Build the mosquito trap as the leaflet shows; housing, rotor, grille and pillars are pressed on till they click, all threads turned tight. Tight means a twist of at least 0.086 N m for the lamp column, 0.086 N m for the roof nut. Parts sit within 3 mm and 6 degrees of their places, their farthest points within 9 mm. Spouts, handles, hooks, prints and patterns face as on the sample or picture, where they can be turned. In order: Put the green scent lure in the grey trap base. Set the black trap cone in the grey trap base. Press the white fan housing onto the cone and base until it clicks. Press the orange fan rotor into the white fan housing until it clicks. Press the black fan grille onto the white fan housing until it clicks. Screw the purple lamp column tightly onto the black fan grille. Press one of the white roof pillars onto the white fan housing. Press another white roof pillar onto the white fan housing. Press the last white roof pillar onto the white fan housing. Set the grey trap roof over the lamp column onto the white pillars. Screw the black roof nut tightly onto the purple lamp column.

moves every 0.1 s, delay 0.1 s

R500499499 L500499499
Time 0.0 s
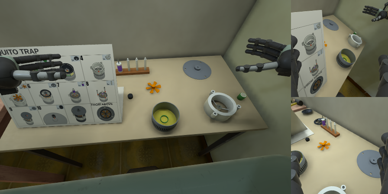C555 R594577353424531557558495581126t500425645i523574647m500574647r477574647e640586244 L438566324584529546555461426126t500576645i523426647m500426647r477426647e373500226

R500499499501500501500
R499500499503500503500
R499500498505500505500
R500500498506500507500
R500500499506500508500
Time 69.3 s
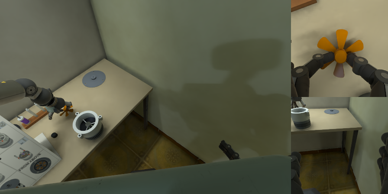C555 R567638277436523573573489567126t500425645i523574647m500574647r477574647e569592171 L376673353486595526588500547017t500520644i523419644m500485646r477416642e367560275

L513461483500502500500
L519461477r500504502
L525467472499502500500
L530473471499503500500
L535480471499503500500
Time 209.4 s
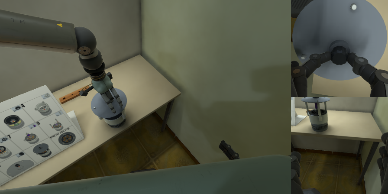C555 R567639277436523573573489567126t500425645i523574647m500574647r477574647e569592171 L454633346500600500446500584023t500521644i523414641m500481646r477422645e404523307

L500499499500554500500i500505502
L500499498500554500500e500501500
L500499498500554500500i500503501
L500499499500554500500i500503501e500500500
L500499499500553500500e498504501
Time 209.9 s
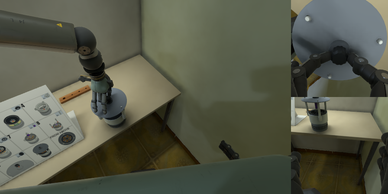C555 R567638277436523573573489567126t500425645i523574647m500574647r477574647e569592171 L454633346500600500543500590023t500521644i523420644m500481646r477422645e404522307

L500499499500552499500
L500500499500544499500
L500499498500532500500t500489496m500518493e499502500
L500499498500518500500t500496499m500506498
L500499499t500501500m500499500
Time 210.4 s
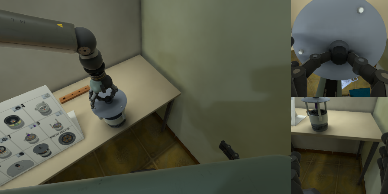C555 R567639277436523573573489567126t500425645i523574647m500574647r477574647e568592171 L454633346500600500594500533023t500521644i523422645m500480646r477422645e404523307

hold
Lt500501500
Lt500501500m500499500
Lt500503500m500498500
Lt500504500m500496500
Lm500497500
Li500490495r500490495
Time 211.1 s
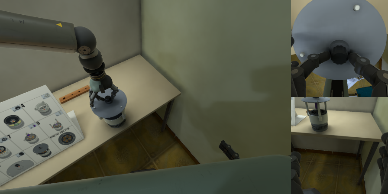C555 R567639277436523573573489567126t500425645i523574647m500574647r477574647e569592171 L454633346500600500595500531032t500525645i523422645m500476646r477422645e404523307

Li500483491m500499500r500483491
Lt500501500i500485492m500499500r500485492
L500499499501498500500i500487491r500487491
L500499499501488500500i500490492r500490492
L499499499500475500500r500492493
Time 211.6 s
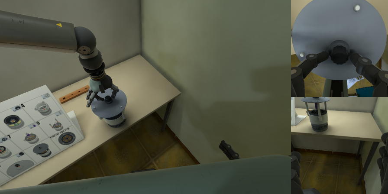C555 R567639277436523573573489567126t500425645i523574647m500574647r477574647e568592171 L454632346500600500594500534035t500527645i523405635m500474646r477405635e403524307

L499499499500461500500i500495496r500494495
L500499499500451500500i500497498
L500500499500447500500
L500499499500446501500
L500499499500446501500e497508501
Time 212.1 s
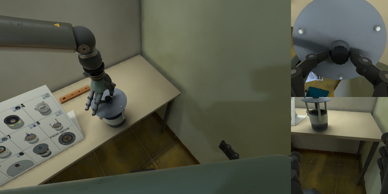C555 R567639277436523573573489567126t500425645i523574647m500574647r477574647e569592171 L454633346500600500538500593035t500527645i523398629m500474646r477397629e400530307

L500499499500446500500i500499499
L500500499500446500500
L500500498500446500500
L500499499500446500500e501498500
L500499499500446500500
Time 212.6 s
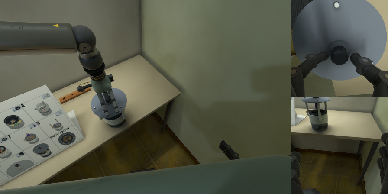C555 R567639277436523573573489567126t500425645i523574647m500574647r477574647e569592171 L454633346500600500441500581035t500527645i523399630m500474646r477397629e398534307

L500499499500446500500e500500500
L500500498500446500500e502496500
L500499498500446500500
L500499499500446500500e501503501
L499499499499446500500e501497500
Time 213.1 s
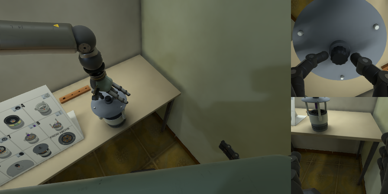C555 R567639277436523573573489567126t500425645i523574647m500574647r477574647e569592171 L454633346500600500402500481035t500527645i523399630m500474646r477397629e398534307

L500499499500446500500
L500499499500446500500e500500500
L500500498500446500500e502496500
L500499499500446501500
L500499499500448500500t500499500m500501500
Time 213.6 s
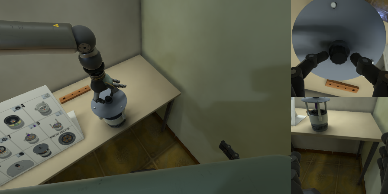C555 R567639277436523573573489567126t500425645i523574647m500574647r477574647e569593171 L454633346500600500455500410035t500527645i523399630m500474646r477397629e399534307

L500499499500456500500t500496500m500505500
L500500499500467500500e498504500
L499499499500483500500t500496500m500505500
L500499499500495500500t500496500m500505500
Lt500496500m500501500
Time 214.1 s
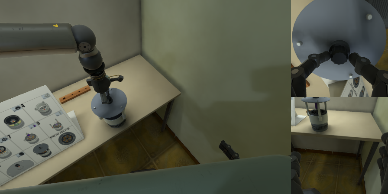C555 R567639277436523573573489567126t500425645i523574647m500574647r477574647e569592171 L454633346500600500514500401027t500524645i523399630m500478647r477397629e398536307

Lt500496500
L500499498500504500500t500495499i500500499m500510497r500502502
L500500499500524500500t500488495i500502502m500523491r500506505
L500500499501546500500t500480491i500505504m500534483
L500499499501555500500t500479491i500506505m500534483r500506505e505489500
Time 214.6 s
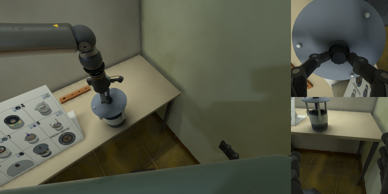C555 R567639277436523573573489567126t500425645i523574647m500574647r477574647e569593171 L454633346500600500490500401023t500521644i523401633m500481646r477400632e398535307

L500499499500554500500t500478491i500507505m500534483r500506505
L500499498500535500500i500506505r500506505
Li500506504r500507505
Li500506504r500507504
hold
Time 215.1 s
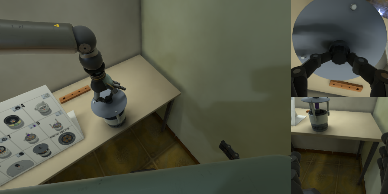C555 R567639277436523573573489567126t500425645i523574647m500574647r477574647e568592171 L454633346500600500433500425022t500520644i523410639m500481646r477409639e399532307

Li500504502r500505503
L500501499r500507504
L500503499500502500500i500502501
L500502499500512500500i500504502r500504502
L499502499500521500500e502495500
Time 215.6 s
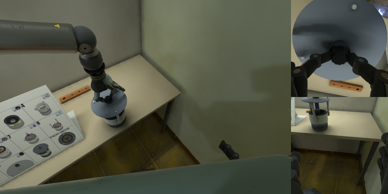C554 R567639277436523573573489567126t500425645i523574647m500574647r477574647e569593172 L454633346500600501429500430022t500520644i523416642m500481646r477419644e399532307

L500502499500516500500r500502501
L500502499i500503501
hold
Li500503501
L500502499499504500500
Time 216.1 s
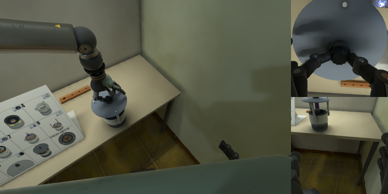C554 R567639277436523573573489567126t500425645i523574647m500574647r477574647e569593172 L454633347500600501420500440022t500521644i523421644m500481646r477420645e400531307

L500502499499513500500
L500502499500521500500
L500502499500517500500
hold
hold
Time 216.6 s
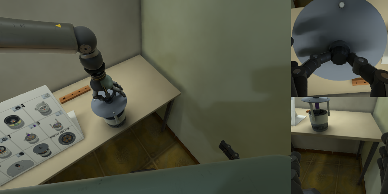C554 R567639277436523573573489567126t500425645i523574647m500574647r477574647e569593172 L454633347500600500409500458022t500520644i523421645m500481646r477420645e400530307

L500501498
L500500498t500483494m500526489
Lt500494498m500509497
Lt500501500m500501500
Lm500499500
L500500498t500501500
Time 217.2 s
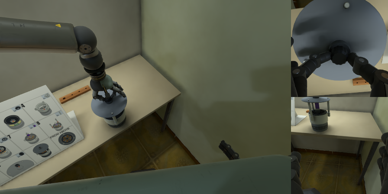C555 R567639277436523573573489567126t500425645i523574647m500574647r477574647e569593171 L454633346500600500409500458026t500522645i523421645m500479647r477420645e401530307

hold
Lt500503500m500498500
Lt500507500i500492496m500494500r500492496
L500498499t500509500i500486492m500492500r500487492
L500492499t500505500i500486492m500495500r500483489
L500485499t500501500i500487491m500499500r500485490
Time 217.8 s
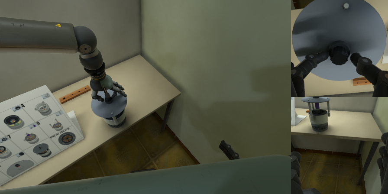C555 R567639277436523573573489567126t500425645i523574647m500574647r477574647e569592171 L454632346500600500409500459040t500530645i523410639m500472647r477410639e400529307

L499482497t500503500i500489492m500498500r500489492
L499482494t500506500i500491493m500494500r500494495
L499478488t500509500i500494495m500491500r500497497e494485491
L498474482t500509500m500492500e491482487
L497471479t500506500r500497497e488483485
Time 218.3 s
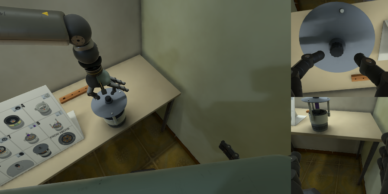C555 R567639277436523573573489567126t500425645i523574647m500574647r477574647e569592171 L453619340500600500409500459056t500537645i523399630m500464647r477400632e397522302

L497471479i500499499m500497500e489483485
L498476482e494480486
L499483487e498480488
L500491493e500488493
L500496497
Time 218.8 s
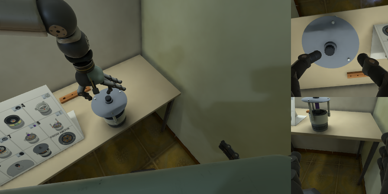C554 R567639277436523573573489567126t500425645i523574647m500574647r477574647e569593172 L453610334500600500409500459059t500539645i523398629m500462647r477400632e395513296

hold
hold
L500500499
hold
hold
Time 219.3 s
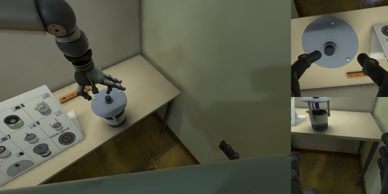C555 R567638277436523573573489567126t500425645i523574647m500574647r477574647e569592171 L453609334500600500409500459059t500539645i523398629m500462647r477400632e395513296

hold
hold
hold
hold
hold
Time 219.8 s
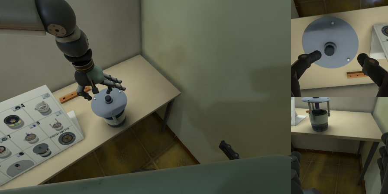C555 R567638277436523573573489567126t500425645i523574647m500574647r477574647e569592172 L453609334500600500409500459059t500539645i523398629m500462647r477400632e395513296

done
